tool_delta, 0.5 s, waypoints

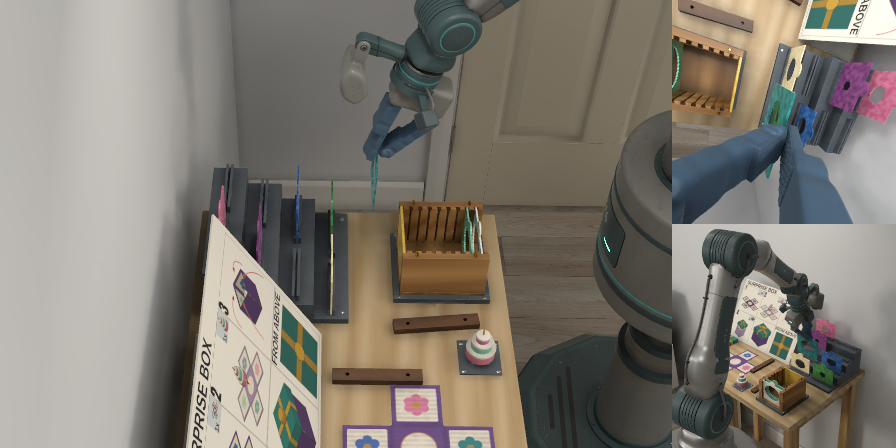R 81 1079 1199, -35 94 0, -94 -34 1, 1. Camera 2122, 2 72 69, 100 -2 0

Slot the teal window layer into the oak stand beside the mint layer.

R521356498503500500499
